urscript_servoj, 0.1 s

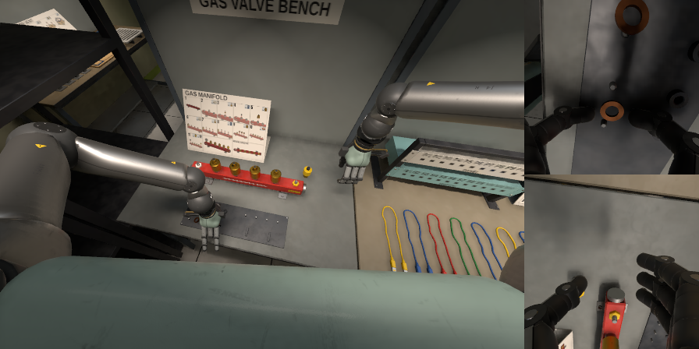R joints 107 46 -126 102 -64 7 -37, 517 -293 178, -1 1 -100, -100 -2 1, 56, tips 0 -37 145, 23 36 147, 0 36 147, -23 36 147. L joints 78 40 -125 116 -53 -26 -23, 348 201 6, 0 -1 -100, 100 -4 0, 33, tips 0 26 129, 23 -103 129, 0 -24 130, -23 -99 132. Torso joints 895. Base. Head 2 57. Camera 125 2 748, 54 2 -84, 4 -100 0
servoj([1.8642, 0.8077, -2.1994, 1.7884, -1.1212, 0.1221, -0.6450]) # right
rq_move(142) # right
set_thumb([0.000, -0.037, 0.145]) # right
set_index([0.023, 0.036, 0.147]) # right
set_middle([0.000, 0.036, 0.147]) # right
set_ring([-0.023, 0.036, 0.147]) # right
servoj([1.3660, 0.7063, -2.1902, 2.0266, -0.9207, -0.4530, -0.3937]) # left
rq_move(188) # left
set_thumb([0.000, 0.026, 0.129]) # left
set_index([0.023, -0.103, 0.129]) # left
set_middle([0.000, -0.024, 0.130]) # left
set_ring([-0.023, -0.099, 0.132]) # left
set_torso([0.895])
set_base([0.000, 0.000, 0.0000])
set_head([0.0435, 0.9954])

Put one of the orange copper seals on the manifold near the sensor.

servoj([1.8639, 0.8068, -2.1993, 1.7867, -1.1213, 0.1231, -0.6456]) # right
set_thumb([0.000, -0.038, 0.145]) # right
set_index([0.023, 0.036, 0.146]) # right
set_middle([0.000, 0.037, 0.147]) # right
servoj([1.3640, 0.7064, -2.1912, 2.0235, -0.9181, -0.4531, -0.3969]) # left
rq_move(197) # left
set_thumb([0.000, 0.023, 0.129]) # left
set_middle([0.000, -0.021, 0.130]) # left
set_ring([-0.023, -0.103, 0.128]) # left
set_base([0.000, 0.000, -0.0002])
